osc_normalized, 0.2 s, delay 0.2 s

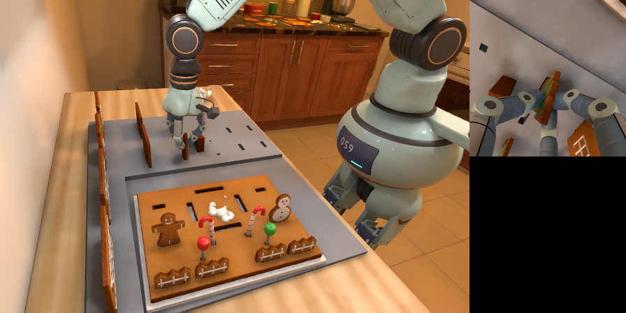R 557 -98 65, 0 -1 -100, 100 1 0, 6, tips 0 -13 146, 8 6 144, -7 6 144. Base. Camera 706 514 447, -36 -75 -55, -92 37 10

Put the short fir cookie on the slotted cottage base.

[-0.123, 0.157, 0.071, 0.015, -0.009, -0.372, 1.00, 0.000, 0.000, 0.000, 0.000, 0.000, 0.000, 0.000, 0.000, 0.000, 0.000, 0.000, 0.000]
